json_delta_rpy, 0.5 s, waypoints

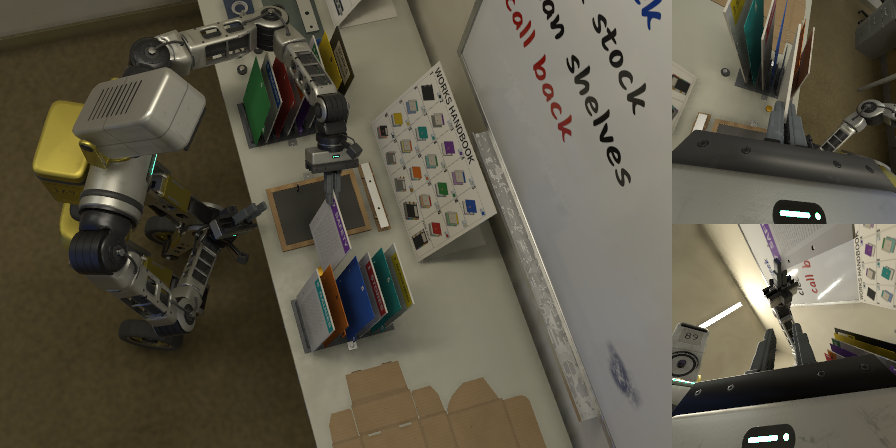R 317 28 142, 59 29 75, 59 48 -65, 24. L 496 24 289, 16 -72 -67, -89 -41 22, 4. Base. Camera 501 -643 1916, 1 35 -94, 99 15 6

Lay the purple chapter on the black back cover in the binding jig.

{"right": {"position": {"x": 0.0, "y": -0.1, "z": 0.0}}, "left": {"position": {"x": -44.7, "y": 79.9, "z": 27.2}, "rotation": {"roll": -4.1, "pitch": 16.4, "yaw": 5.3}, "grip": 0.00}, "base": {"forward": -0.1, "left": 0.0, "turn_left": 0.0}}
